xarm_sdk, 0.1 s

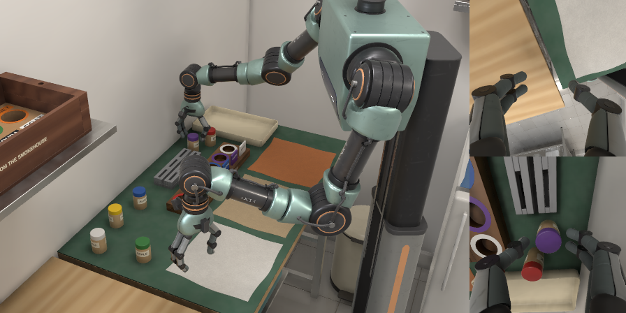R 480 -538 67, 0 0 -100, 89 -45 0, 58, tips 0 -38 145, 12 37 147, -12 37 146. L 449 224 179, 0 0 -100, -80 -61 0, 66, tips 0 42 146, 12 -41 146, -12 -41 146. Base. Camera 410 1232 1106, -4 -84 -54, -100 4 2
right.set_servo_cartesian([479.5, -537.7, 66.9, 179.8, -0.2, 63.0])
right.set_gripper_position(388)
right.move_thumb(0.0, -37.8, 145.2)
right.move_index(11.5, 36.9, 146.6)
right.move_middle(-11.5, 36.6, 146.4)
left.set_servo_cartesian([448.9, 224.1, 178.8, -179.8, -0.1, -52.7])
left.set_gripper_position(445)
left.move_thumb(0.0, 42.3, 146.0)
left.move_index(11.5, -40.8, 146.5)
left.move_middle(-11.5, -40.8, 146.5)
base.move(0.0, 0.0, 0.0)

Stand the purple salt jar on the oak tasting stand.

right.set_servo_cartesian([479.4, -537.9, 67.0, 179.8, -0.1, 63.0])
right.set_gripper_position(325)
right.move_thumb(0.0, -32.8, 145.2)
right.move_index(11.5, 31.9, 146.6)
right.move_middle(-11.5, 31.6, 146.4)
left.set_servo_cartesian([449.2, 223.9, 178.7, -179.9, -0.2, -52.7])
left.set_gripper_position(447)
left.move_thumb(0.0, 42.9, 145.5)
left.move_index(11.5, -41.2, 146.5)
left.move_middle(-11.5, -41.2, 146.5)
